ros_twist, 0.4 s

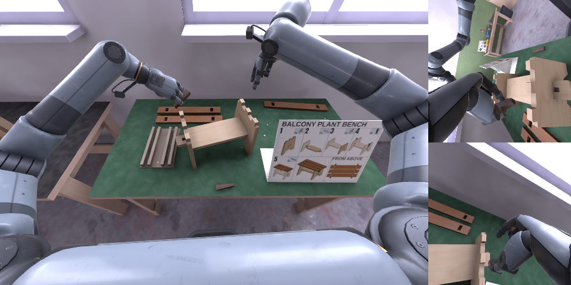R 635 -194 1130, -15 16 -98, 95 -26 -19, 30, tips 17 15 124, 27 80 125, 6 44 75, -13 40 67. L 597 110 1086, 47 -29 -83, 48 88 -3, 2, tips 17 -34 123, 25 -59 126, 6 -45 64, -14 -43 57. Base. Camera 124 -4 1442, 59 -3 -81, -6 -100 0

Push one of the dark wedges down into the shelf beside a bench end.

right_twist: {linear: {x: 0.010, y: 0.107, z: 0.052}, angular: {x: 0.28, y: 0.36, z: -0.52}}
right_gripper: {position: 0.020}
right_thumb: {thumb_x: 0.000, thumb_y: -0.006, thumb_z: 0.000}
right_index: {index_x: -0.001, index_y: -0.012, index_z: 0.000}
right_middle: {middle_x: 0.000, middle_y: 0.002, middle_z: 0.000}
right_ring: {ring_x: 0.000, ring_y: 0.000, ring_z: -0.002}
left_twist: {linear: {x: 0.016, y: -0.159, z: 0.032}, angular: {x: -0.35, y: -0.50, z: 0.21}}
left_gripper: {position: 0.000}
left_thumb: {thumb_x: 0.000, thumb_y: 0.000, thumb_z: 0.000}
left_index: {index_x: -0.003, index_y: 0.003, index_z: -0.002}
left_middle: {middle_x: 0.000, middle_y: 0.000, middle_z: 0.000}
left_ring: {ring_x: 0.000, ring_y: 0.000, ring_z: 0.000}
cmd_vel: {linear: {x: 0.000, y: 0.000}, angular: {z: 0.000}}
